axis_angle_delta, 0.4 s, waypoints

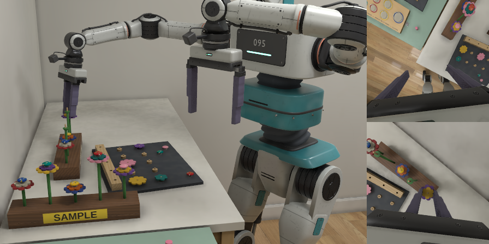R 542 -548 136, 15 1 -99, 4 -100 0, 36. L 460 138 281, 0 0 -100, 17 -99 0, 128. Camera 1198 937 602, -60 -74 -30, -78 62 1

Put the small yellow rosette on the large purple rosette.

right position: 0.0 -0.1 0.0; gripper: 4.7
left position: 0.0 0.0 0.0
